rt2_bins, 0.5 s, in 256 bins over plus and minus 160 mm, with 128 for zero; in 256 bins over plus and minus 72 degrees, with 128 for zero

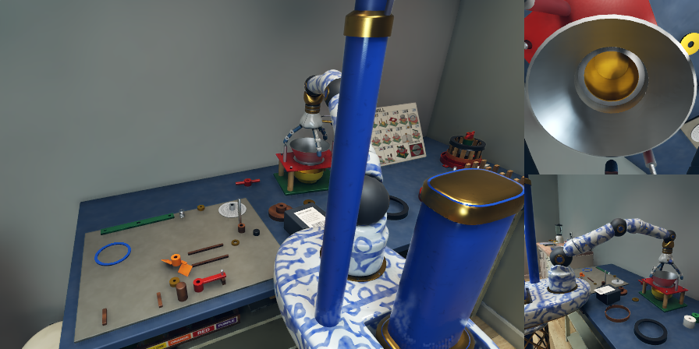R 642 -215 168, 0 0 -100, -34 94 0, 142, tips 0 -103 132, 90 52 133, -89 51 133. Base. Camera -413 443 686, 81 -34 -47, -39 -92 0

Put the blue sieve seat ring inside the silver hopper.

0 128 128 178 128 128 128 0 128 128 128 128 128 128 128 128 128 128 128 128
